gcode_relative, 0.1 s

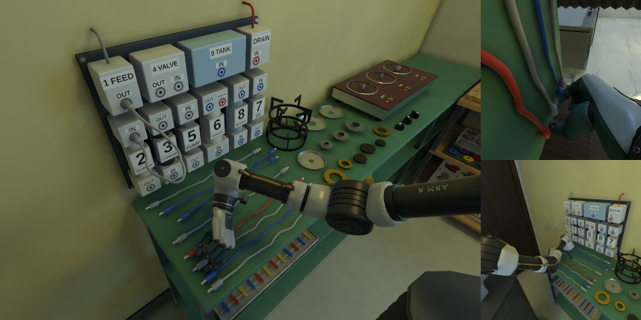R 546 -194 821, 55 56 -62, -71 70 0, 22, tips 15 21 124, 15 72 125, 6 44 75, -10 40 66, -22 39 59. Base. Camera 388 119 1481, 15 -73 -67, -98 -21 1

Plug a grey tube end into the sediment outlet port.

G91 G1 X-3.0 Y2.2 Z-0.1 A0.0 B0.0 C0.0 S21.8
M100 (thumb) -0.2 0.6 0.9
